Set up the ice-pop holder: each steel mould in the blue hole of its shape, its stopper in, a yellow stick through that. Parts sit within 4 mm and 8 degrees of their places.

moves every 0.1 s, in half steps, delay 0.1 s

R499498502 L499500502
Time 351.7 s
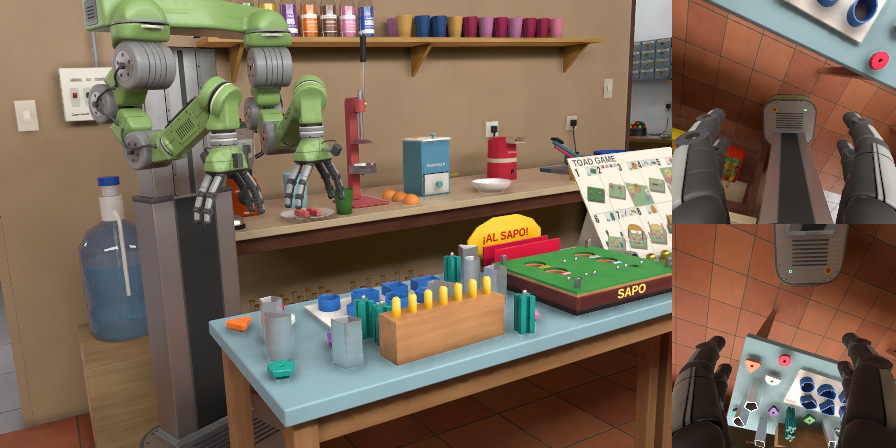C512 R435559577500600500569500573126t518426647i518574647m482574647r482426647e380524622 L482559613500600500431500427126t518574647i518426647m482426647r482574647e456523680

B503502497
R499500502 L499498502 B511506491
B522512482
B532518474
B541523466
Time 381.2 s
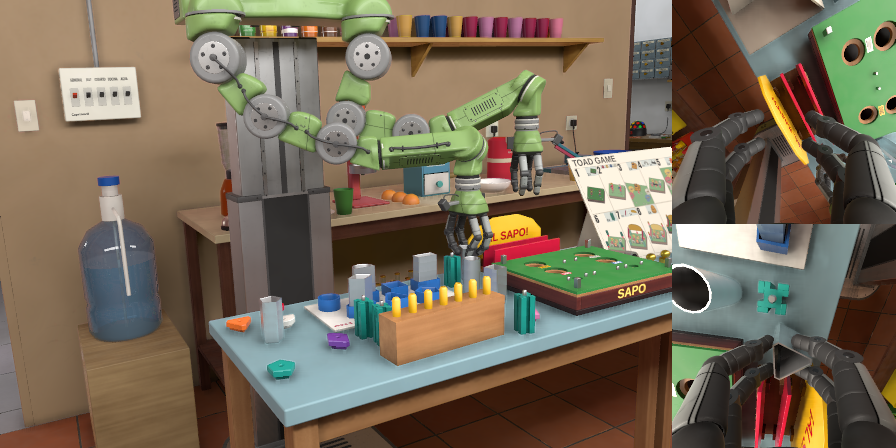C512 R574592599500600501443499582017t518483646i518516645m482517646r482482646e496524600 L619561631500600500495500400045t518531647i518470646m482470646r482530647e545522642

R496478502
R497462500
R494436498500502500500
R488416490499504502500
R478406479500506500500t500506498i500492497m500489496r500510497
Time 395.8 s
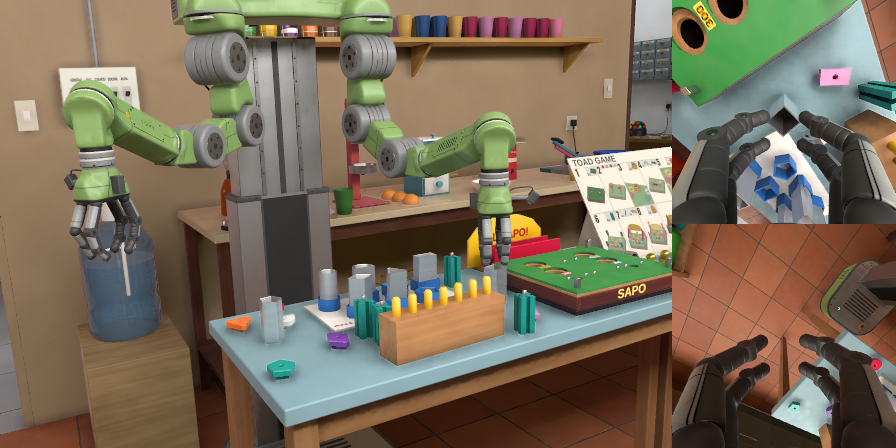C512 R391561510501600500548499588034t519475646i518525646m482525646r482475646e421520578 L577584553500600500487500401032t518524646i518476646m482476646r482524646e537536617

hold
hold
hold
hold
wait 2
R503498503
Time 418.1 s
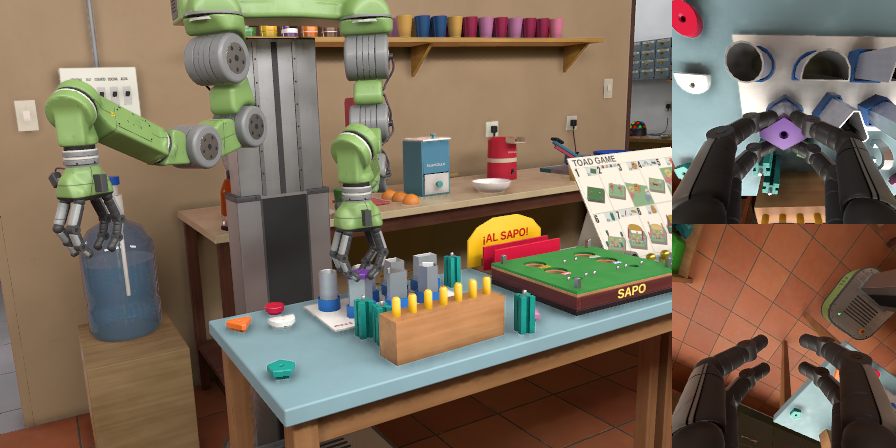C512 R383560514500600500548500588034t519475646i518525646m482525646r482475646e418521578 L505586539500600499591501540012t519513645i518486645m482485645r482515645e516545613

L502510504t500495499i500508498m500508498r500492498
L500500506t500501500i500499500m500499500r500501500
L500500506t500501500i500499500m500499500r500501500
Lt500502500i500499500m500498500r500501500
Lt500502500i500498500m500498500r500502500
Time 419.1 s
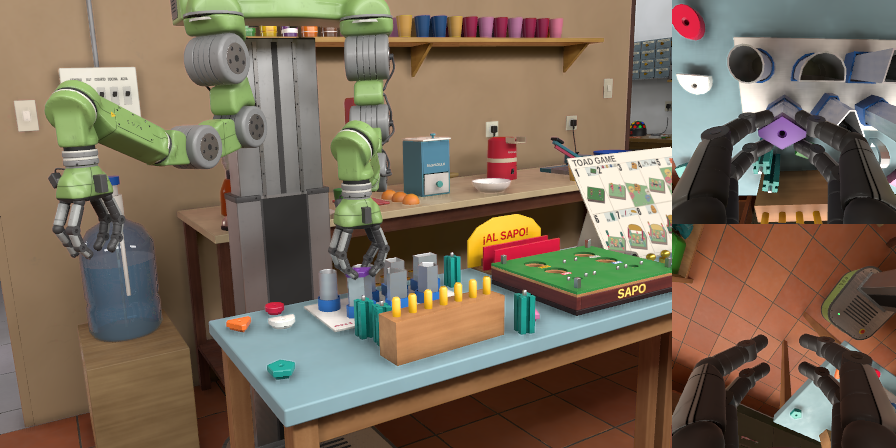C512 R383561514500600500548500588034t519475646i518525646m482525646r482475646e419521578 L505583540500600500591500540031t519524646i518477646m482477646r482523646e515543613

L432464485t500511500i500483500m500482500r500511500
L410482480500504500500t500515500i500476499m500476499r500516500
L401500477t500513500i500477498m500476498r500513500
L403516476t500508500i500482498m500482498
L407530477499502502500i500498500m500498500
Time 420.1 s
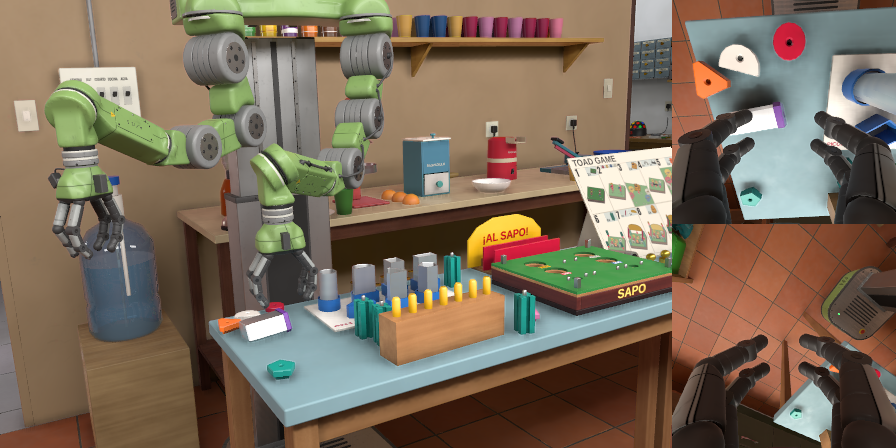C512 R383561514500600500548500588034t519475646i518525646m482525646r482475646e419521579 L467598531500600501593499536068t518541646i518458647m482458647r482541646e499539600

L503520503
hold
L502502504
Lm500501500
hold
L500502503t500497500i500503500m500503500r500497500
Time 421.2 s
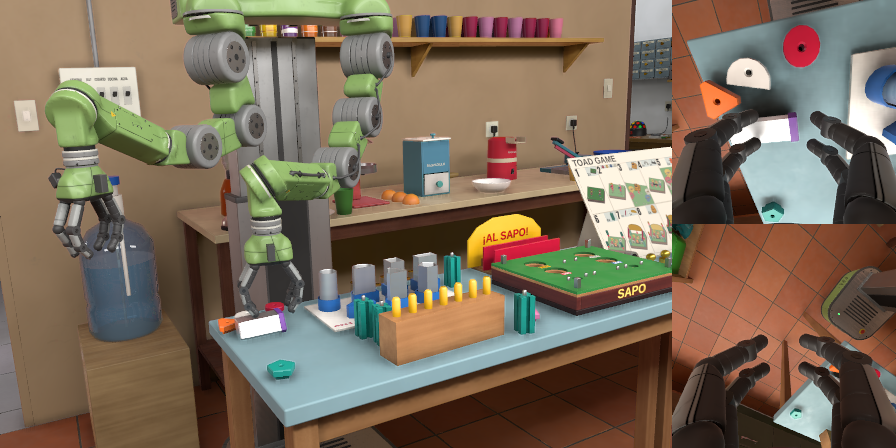C512 R383561514500600500548500588034t519475646i518525646m482525646r482475646e419521579 L458598532500600501598500518055t518535646i518465647m482465646r482535646e495537599

L441492508500534500500i500505500m500505500r500495500
L447500508499532502500t500490498i500515497m500515497r500484497
L456508505499528502500t500481495i500526492m500526492r500474492
L476510504500516500500t500500501i500498501m500497501r500502501
L492506504500506500500t500507502
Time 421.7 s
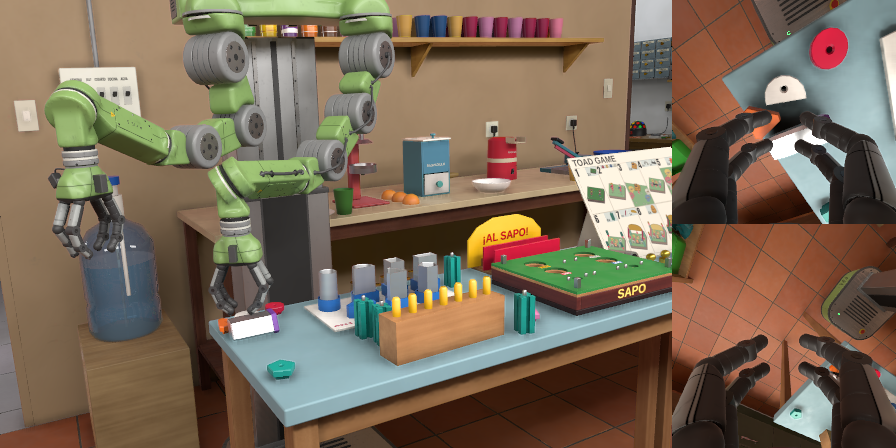C512 R383561514500600500548500588034t519475646i518525646m482525646r482475646e419521579 L445599533500600501600500493020t518520643i518484642m482485642r482515642e488533597

Li500484504
L505502504r500511502
Lr500510501
Lr500510502
Lr500509502
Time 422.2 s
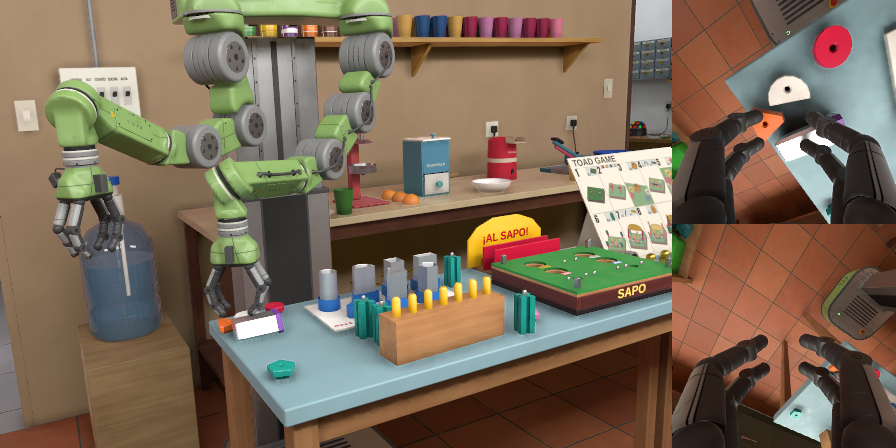C512 R383560514500600500548500588034t519475646i518525646m482525646r482475646e419521579 L445599533500600500600500492047t518531646i518468647m482468647r482529646e487533597

Lr500508502
L503504503500504500500r500508502
L499502502500518500500
L493500502502532501500r500507501
L492498501502538501500
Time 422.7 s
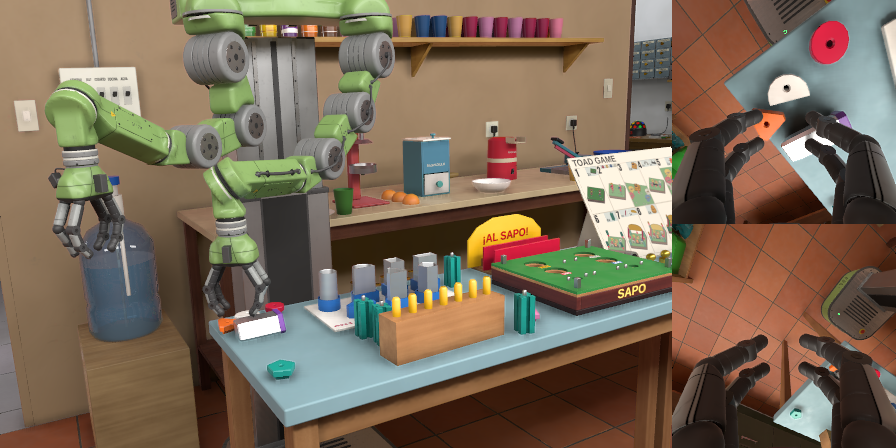C512 R383560514500600500548500588034t519475646i518525646m482525646r482475646e419521579 L443599533500600500597500476048t518532646i518468647m482468647r482537647e487532596

L490496499502538501500r500501500
L487494500499538502500r500499500
L487494503499538502500r500496500
L487494503500536500500r500495500
L489496501500536500500r500495499
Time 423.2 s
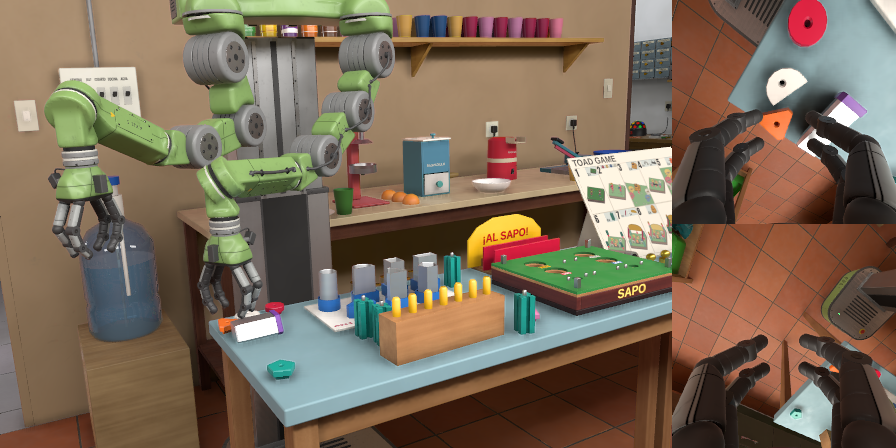C512 R383561514500600500548500588034t519475646i518525646m482525646r482475646e419521579 L440598532500600501582500443048t518532646i518468647m482468647r482534647e484530595

L492502501500538500500
L496506502500532500500r500498500
L499508502500516500500r500499500
L500506503
hold
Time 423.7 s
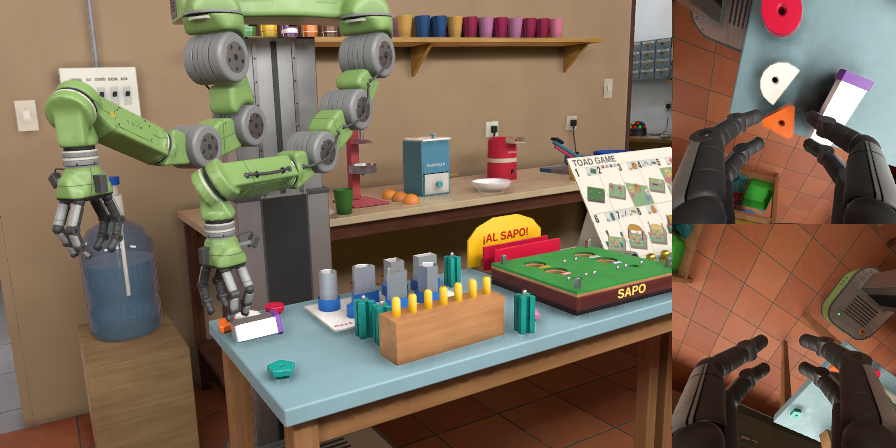C512 R383561514500600500548500588034t519475646i518525646m482525646r482475646e419521579 L439600532500600501571500429048t518532646i518468647m482468647r482531646e483528594

hold
hold
L502512501
L502524501t500498500i500503500m500504500r500498500
L500528503t500492500i500508500m500509499r500492500
L500524503t500488500i500512500m500513499r500489500
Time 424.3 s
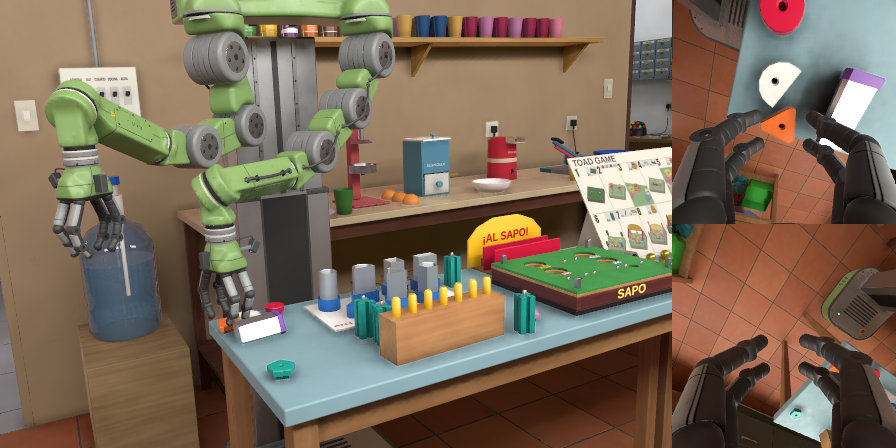C512 R383561514500600500548500588034t519475646i518525646m482525646r482475646e419521579 L439604532501600501571500430043t518529646i518471647m482471647r482529646e483528593

L500516503t500495500i500505500m500504500r500495500
Lt500496499i500507499m500507499r500494499
L502498501t500493498i500512497m500513497r500488497
Lt500489497i500516495m500517495r500484495
hold
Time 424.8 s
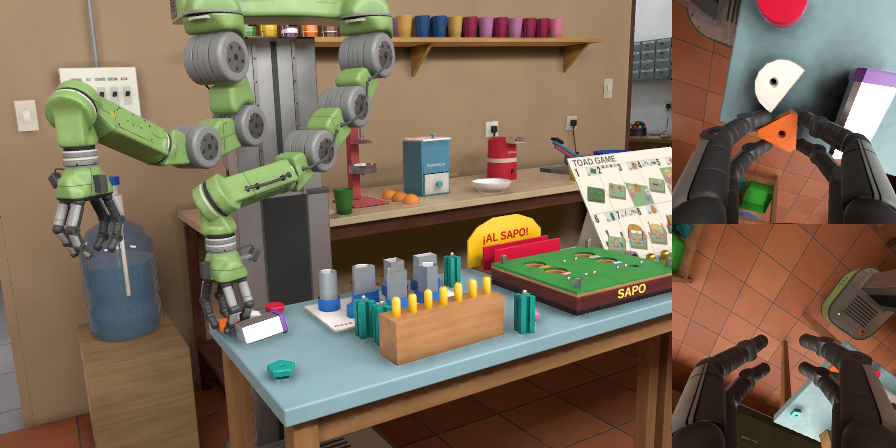C512 R383561514500600500548500588034t519475646i518525646m482525646r482475646e419521579 L439606532500600501571500430024t518520646i518481646m482482646r482520646e482527593

L500492503t500490497i500514495m500514495r500485495
L502478504499502502500t500490497i500515495m500514495r500485495
L506460505499504502500m500515495
L525440508500506500500r500485495
L545426512501508498500
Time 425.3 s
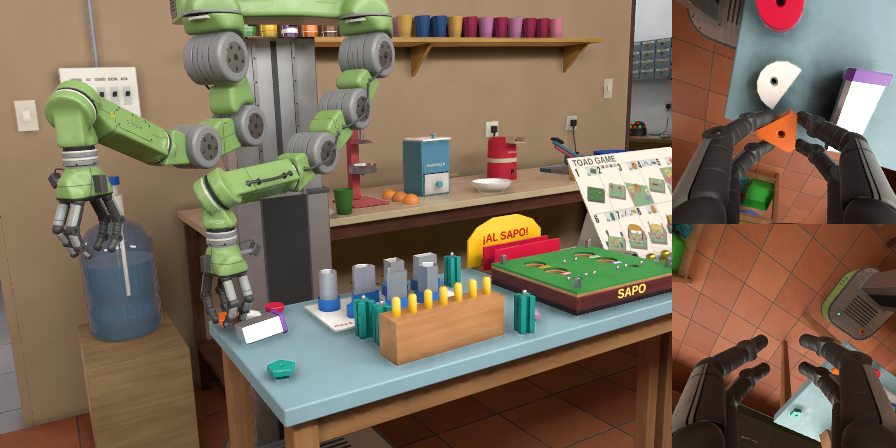C512 R383561514500600500548500588034t519475646i518525646m482525646r482475646e419521579 L439600532500600500570500428023t518520646i518481646m482482646r482520646e485530596

L570432517501510498500
L585444519501512498500
L597460521501512498500
L601470522501510498500
L601476522501510498500
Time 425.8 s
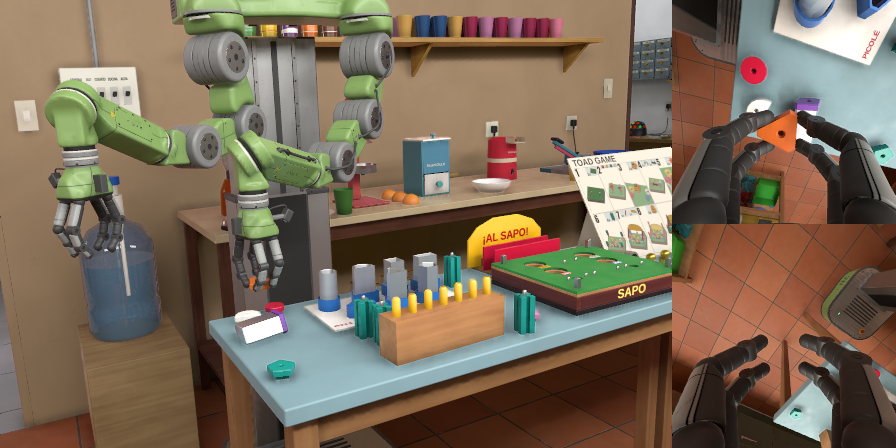C512 R383560514500600500548500588034t519475646i518525646m482525646r482475646e419521579 L461585536499600500562500422023t518520646i518481646m482482646r482520646e498537604

L601478522501510498500
L603478524501512498500
L603478524501512498500
L604478522503510497500
L604478522503510497500
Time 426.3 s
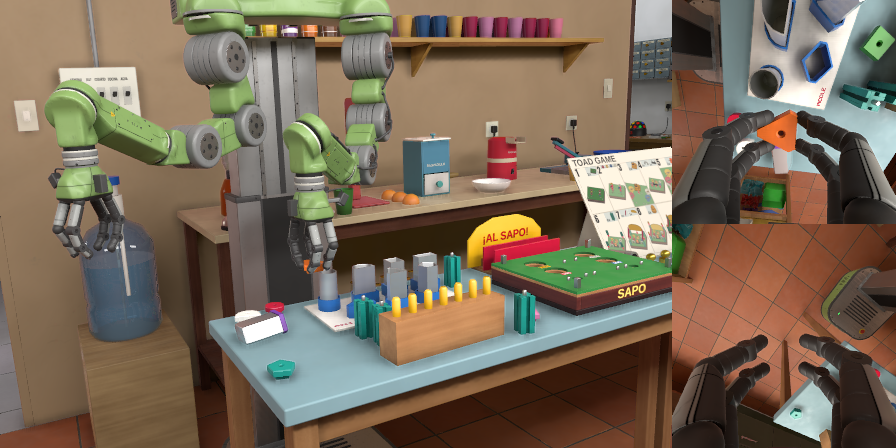C512 R383561514500600500548500588034t519475646i518525646m482525646r482475646e419521579 L488579541499600500554500416023t518520646i518481646m482482646r482520646e511538612

L604478522501510498500
L604480522500512497500
L604490522500512497500
L600504524501510498500
L575524519501508498500
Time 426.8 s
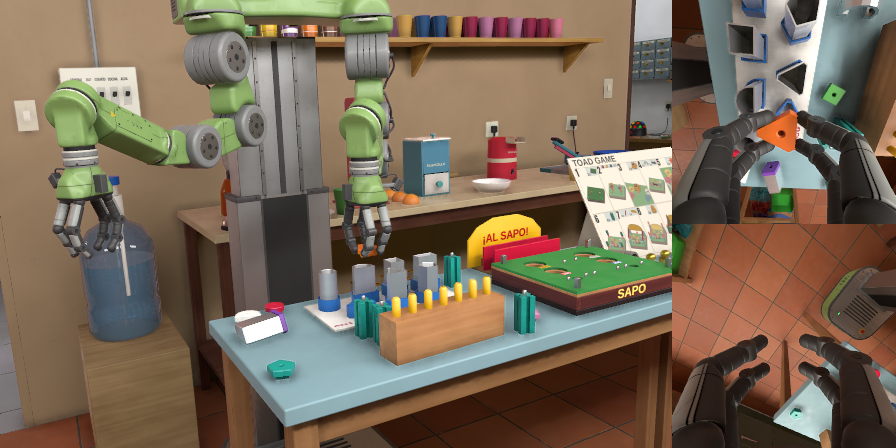C512 R383560514500600500548500588034t519475646i518525646m482525646r482475646e419521578 L518575546499600500545500411023t518520646i518481646m482482646r482520646e520536620

L546538510501508498500
L522532505
L507516504
hold
hold
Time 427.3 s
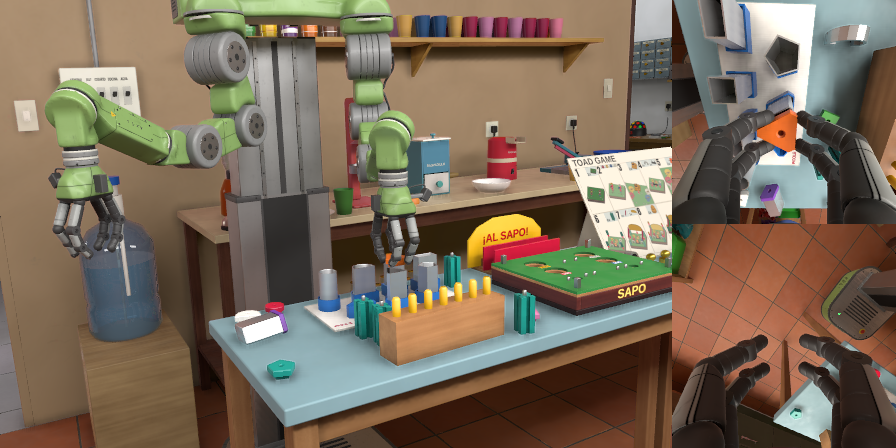C512 R383561514500600500548500588034t519475646i518525646m482525646r482475646e418521578 L524581547500600501542501409023t518520646i518481646m482482646r482520646e521539621

L500500503
hold
L500502503t500487495i500518493m500518493r500481493
L500508503t500480491i500528487m500528487r500471487
L500514503500498500500t500479491i500530486m500530486r500470486
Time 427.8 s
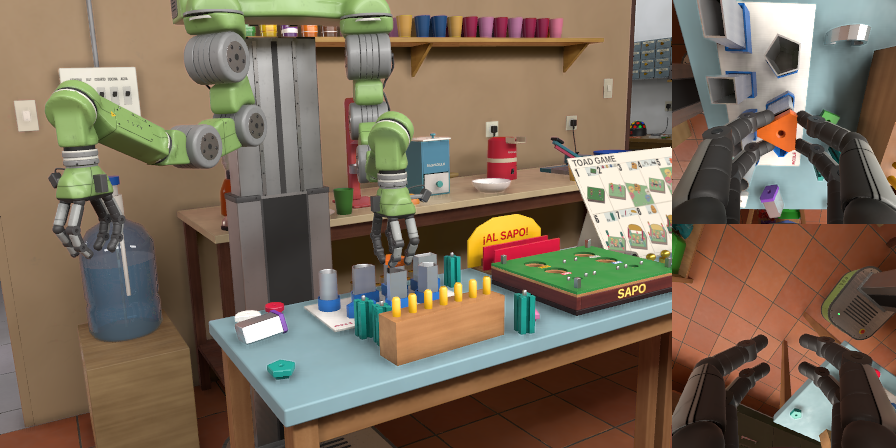C512 R383561514500600500548500588034t519475646i518525646m482525646r482475646e419521578 L524582547500600501542500409022t518519646i518481646m482482646r482519646e521540621

L500516503t500479491m500530485
L500518503
L502518501
L502522504
L502524504
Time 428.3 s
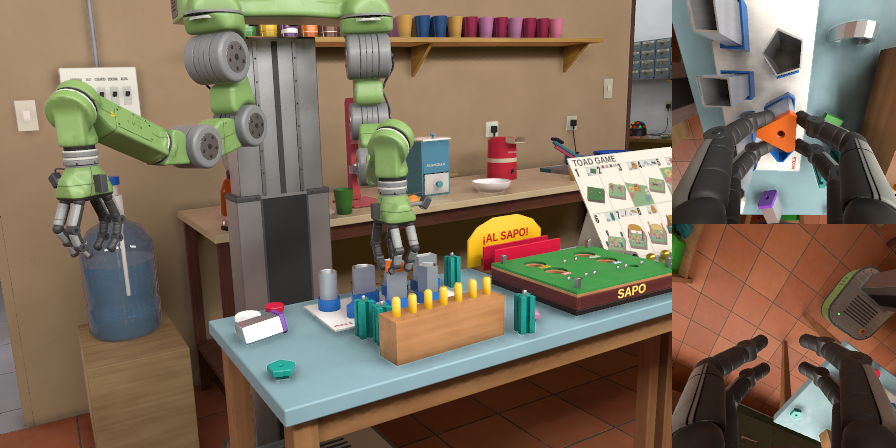C512 R383560514500600500548500588034t519475646i518525646m482525646r482475646e419521578 L524586547500600500542500409021t519518645i518482646m482483646r482519645e521542622

L500524506500500500500
L500526506
L500524506t500485494i500523490m500523490r500477490
L500514506t500495499i500508498m500508498r500492498
L500504506t500501500i500500501m500499500r500500501
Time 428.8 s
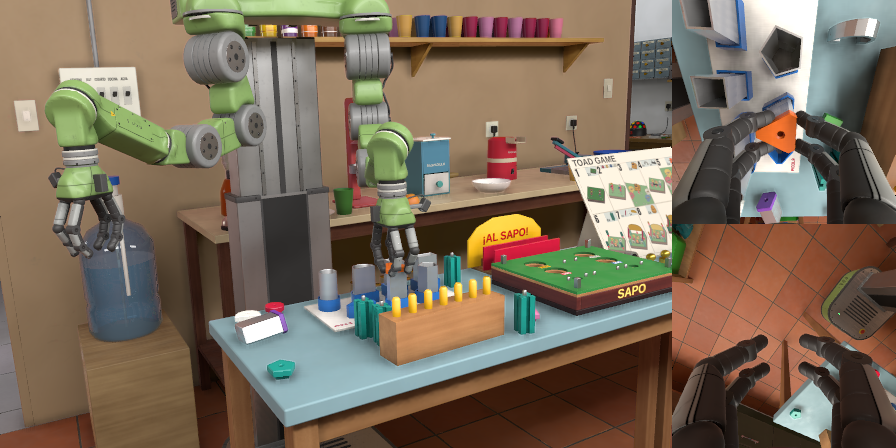C512 R383560514500600500548500588034t519475646i518525646m482525646r482475646e419521578 L524586547501600499542499409021t519519645i518482645m482483645r482519645e521542622

L500504506t500501500i500499500m500499500r500501500
L500504506t500501500i500498500m500499500r500501500
L500504506
hold
Lt500502499i500498500m500498500r500502499
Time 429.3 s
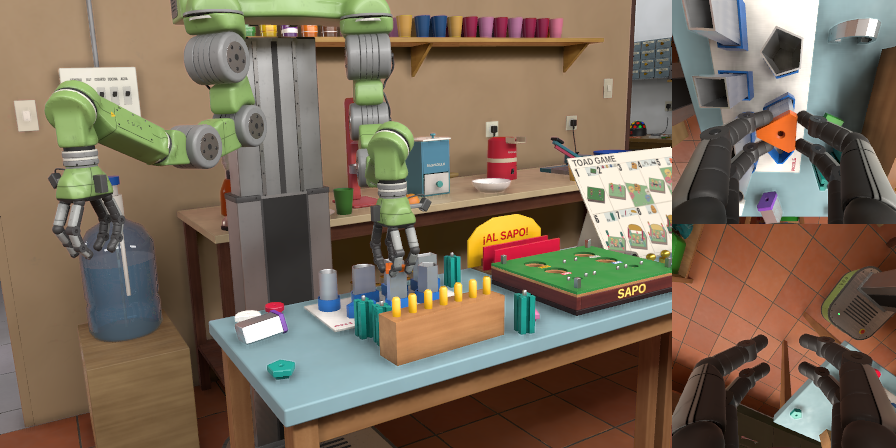C512 R383560514500600500548500588034t519475646i518525646m482525646r482475646e419521578 L524586547500600500542500409026t519521646i518480645m482481646r482521646e521542622

Lt500510500i500490501m500489501r500509500
Lt500512500i500487501m500486501r500511500
Lt500507501i500486501m500485501r500508501
Li500489501m500488501r500503501
Li500498500m500498500
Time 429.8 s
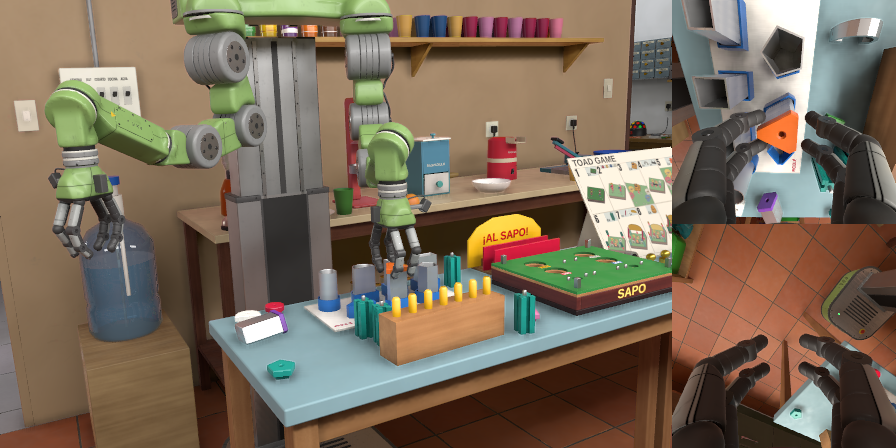C512 R383561514500600500548500588034t519475646i518525646m482525646r482475646e419521578 L524587547500600500542500409049t519531646i518466646m482466647r482531646e521542622

L500496503i500503500m500503500
L500480503
L493464499500498500500t500504500i500499500m500499500r500504500
L461460491500494500500t500508500i500494500m500494500r500508500
L426466480500492500500
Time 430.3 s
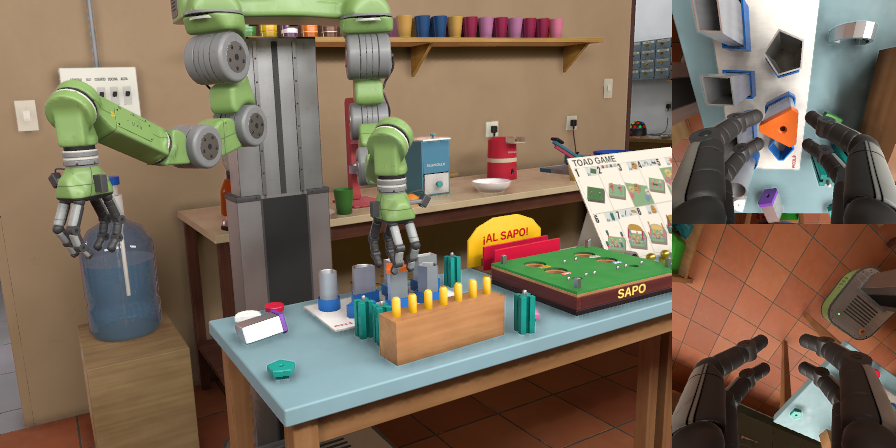C512 R383560514500600500548500588034t519475646i518525646m482525646r482475646e419521578 L523582547500600500544500410049t519532646i518468646m482467647r482532647e520539620

L405484473500490500500
L398500472500490500500
L395510472499490502500
L397512471499490502500
L398512472499490502500
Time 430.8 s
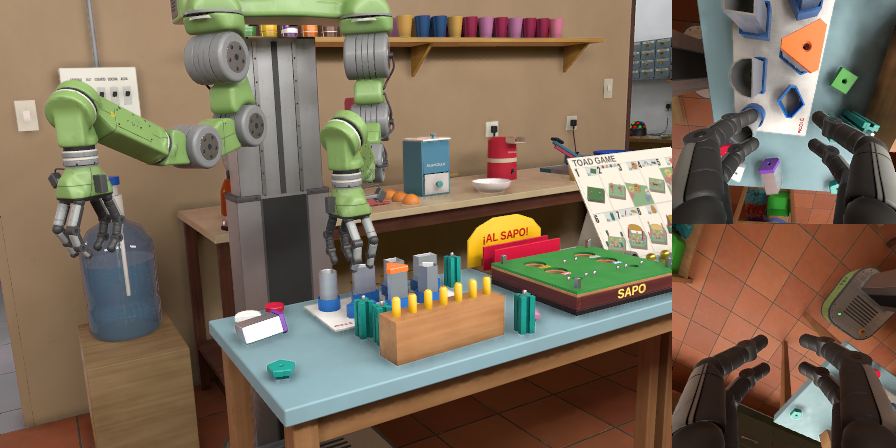C512 R383561514500600500548500588034t519475646i518525646m482525646r482475646e419521579 L493581539501600501552500415060t519538646i518462646m482462647r482538647e511538610

L398514472499490502500
L401524472499490502500
L407536474499490502500
L433546483497490503500
L461550491497492503500
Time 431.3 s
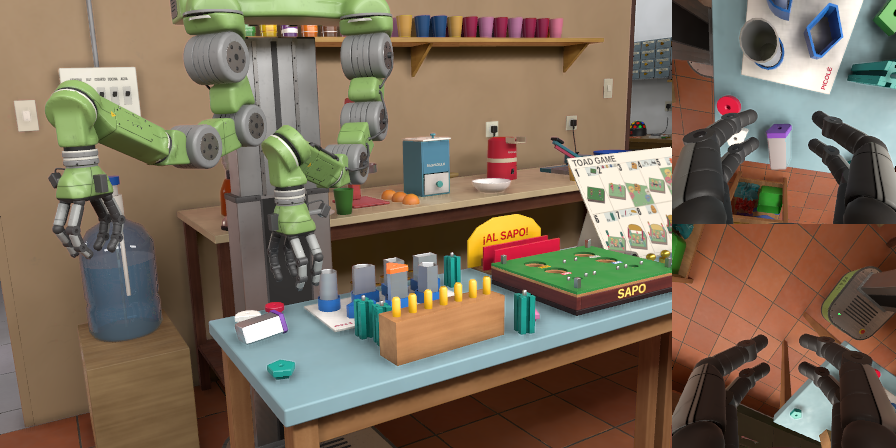C512 R383561514500600500548500588034t519475646i518525646m482525646r482475646e419521579 L468589532501600501560500420061t519538646i518462646m482462647r482538647e499537601

L484536497
L499518502
hold
hold
hold
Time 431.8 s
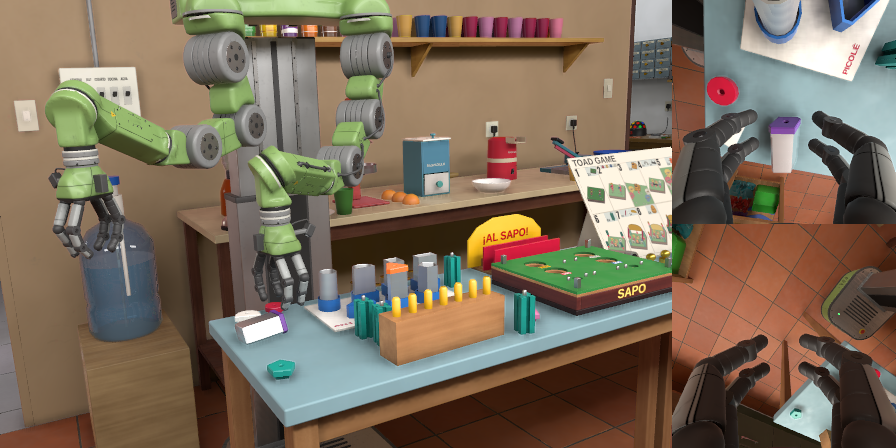C512 R383560514500600500548500588034t519475646i518525646m482525646r482475646e419521579 L466594531500600500561500421061t519538646i518462646m482462647r482538647e499538601

hold
hold
L502512504491500492500t500497500i500503500m500503500r500497500
L503524505480498483500t500495500i500505500m500505500r500495500
L502532507477498484500
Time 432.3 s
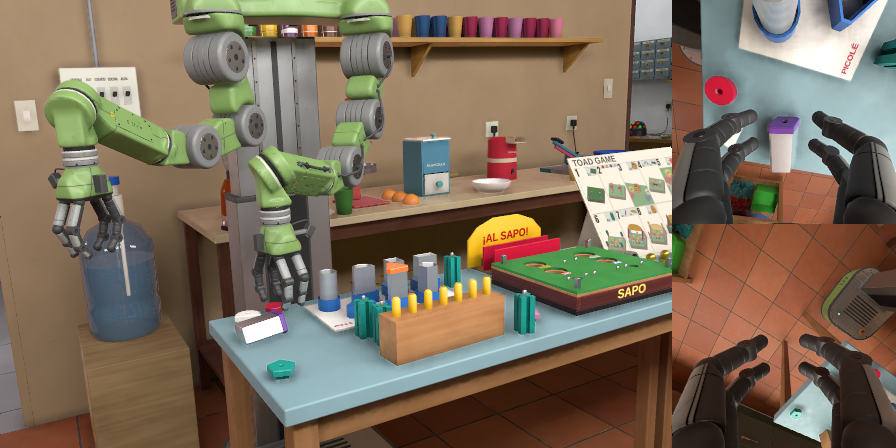C512 R383561514500600500548500588034t519475646i518525646m482525646r482475646e419521579 L467597531506600494562491422056t519536646i518464646m482464647r482536647e498540604

L500534506480498486500i500504500m500504500r500495500
L502536504488500490500t500493499i500511498m500511498r500489498
L503534503t500498500i500504500m500504500r500496500
L502520501t500500501i500498500m500499500r500502500
Lt500503501m500495501r500505501
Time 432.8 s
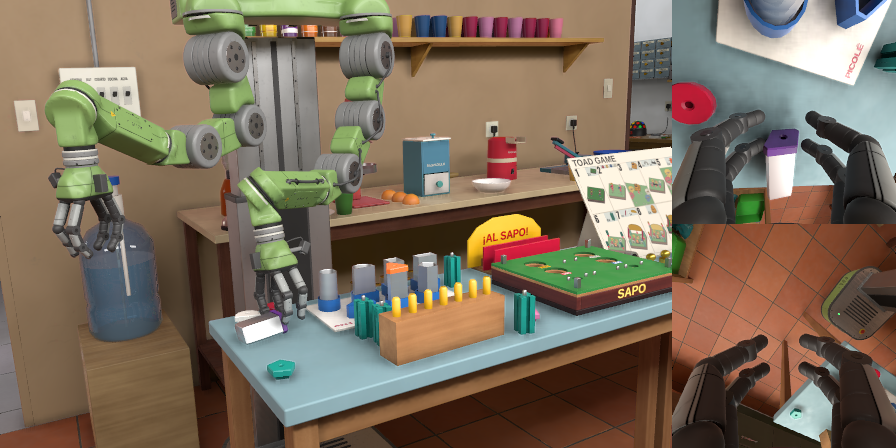C512 R383561514500600500548500588034t519475646i518525646m482525646r482475646e419521579 L467605531514598484561479423044t519531646i518471646m482471646r482529646e498543608

hold
Lt500497499i500503500m500503500r500497500
Lt500494500i500508501m500505500r500495500
Li500510500
Lt500495500i500505500m500505500r500495500
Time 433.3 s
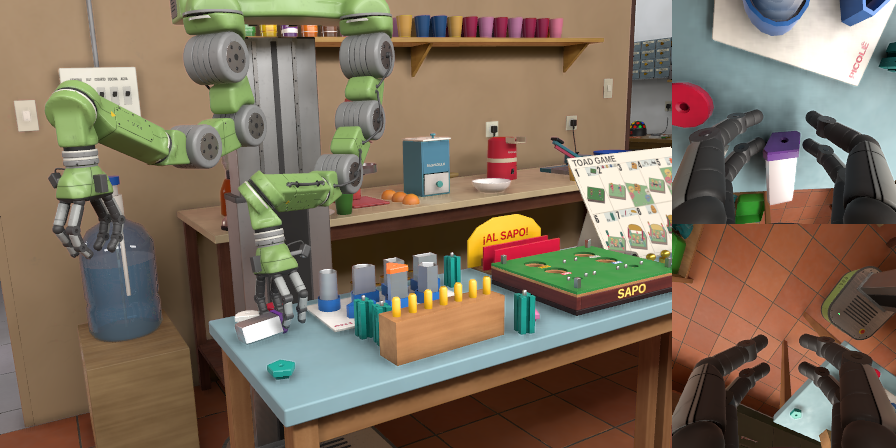C512 R383560514500600500548500588034t519475646i518525646m482525646r482475646e419521579 L467605531513598484561479423039t519528647i518474647m482472647r482528647e498543608

Lt500495500i500504500m500505500r500495500
Lt500499500m500501500r500498500
Lt500496498i500507498m500506498r500493498
Lt500492497i500513496m500513496r500487496
Lt500487496i500519493m500520493r500480493
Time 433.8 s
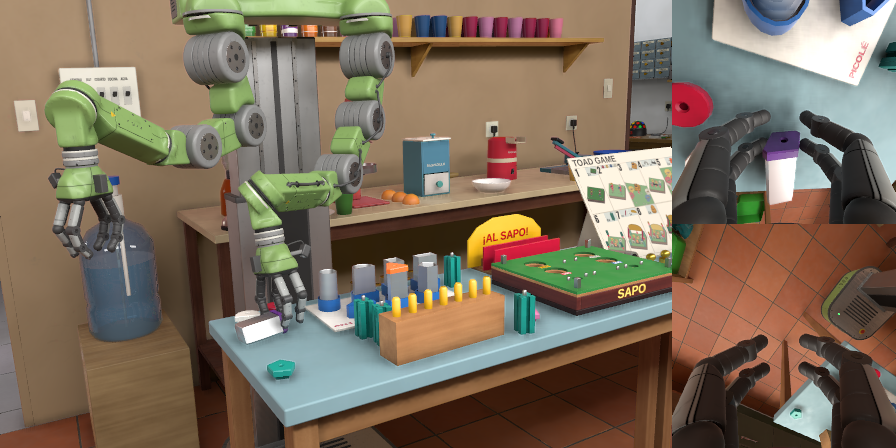C512 R383561514500600500548500588034t519475646i518525646m482525646r482475646e419521579 L467605531513598484561479423028t519523646i518479646m482475646r482526646e498543608

Lt500490497
Lt500495498i500508497m500518494
Lt500509504i500484506m500502501r500498501
Lr500497501
L502496504
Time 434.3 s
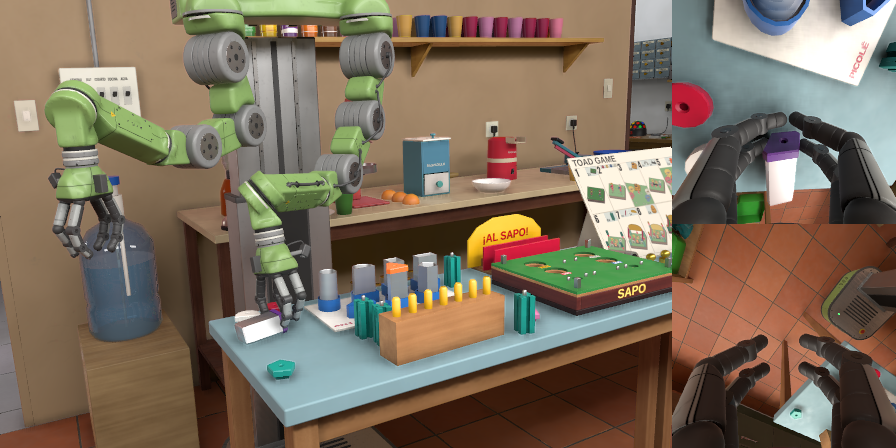C512 R383561514500600500548500588034t519475646i518525646m482525646r482475646e419521579 L467605531513598484561479423013t519517645i518488644m482475647r482525647e498543608

L506486508503500503500m500504500r500495500
L511474512508500506500i500498500m500505499
L520466517512500510500m500506499r500495499
L530466520514500512500r500494499
L525464511515498513500m500507499r500494498
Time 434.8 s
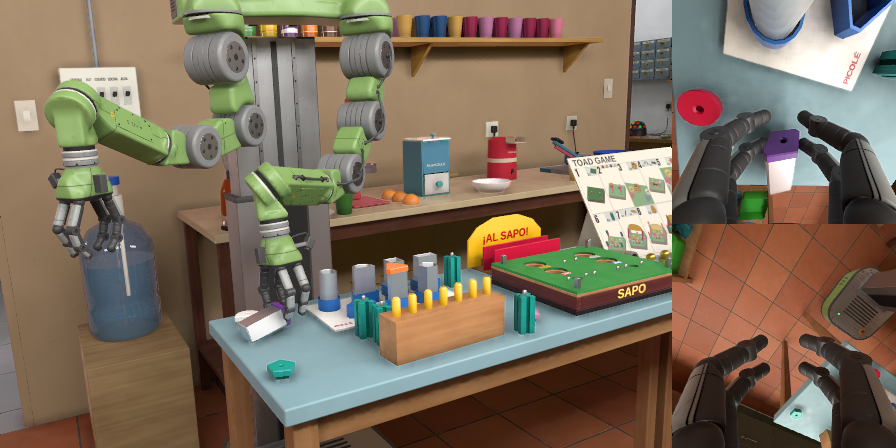C512 R383561514500600500548500588034t519475646i518525646m482525646r482475646e419521579 L471599534507599492562489422029t519522647i518478647m482474648r482525648e501543609

L514464499517498514500m500507498r500493498
L497466487512500510500m500508498
L483472483r500493498
L476478482m500508498r500492498
L476482482m500509497r500492497
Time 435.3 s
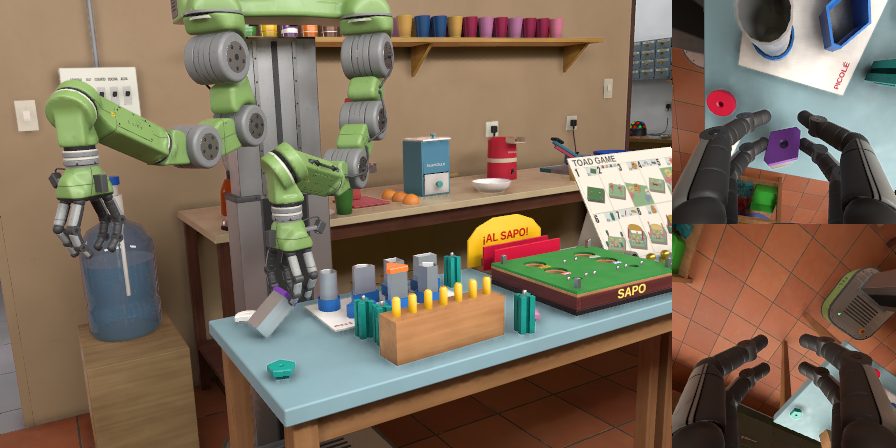C512 R383561514500600500548500588034t519475646i518525646m482525646r482475646e419521579 L470592532500600500562500422029t519522647i518478647m482475648r482525648e500538601

L477486484r500491497
L479488482m500509497
L477490481m500509497r500490497
L474492481m500510497
L474494481r500489497
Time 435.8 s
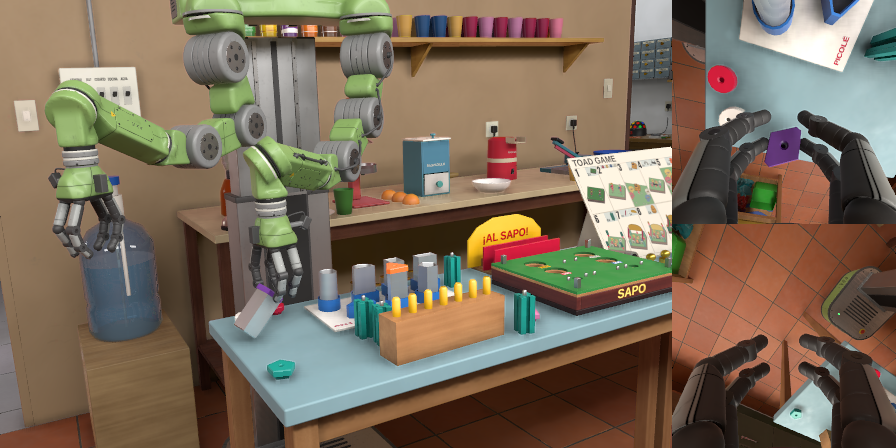C512 R383560514500600500548500588034t519475646i518525646m482525646r482475646e419521579 L463589526500600501563500422029t519522647i518478647m482475647r482525647e495533595

L474498481
L476500482m500511497
L480502483r500488496
L489500491
L497496500m500512497r500487496
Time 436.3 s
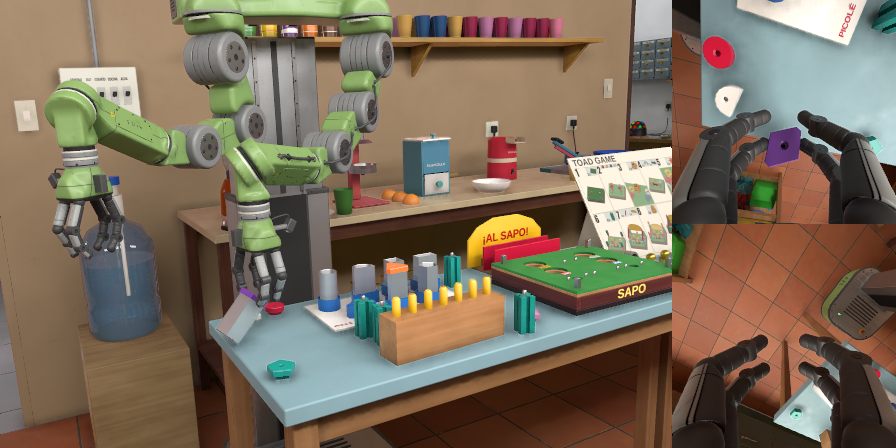C512 R383561514500600500548500588034t519475646i518525646m482525646r482475646e419521579 L456590521501600501563500422029t519522647i518478647m482475647r482525647e491527590

hold
Lr500487496
Lm500513497
Lr500486496
L503496503500502500500m500514496
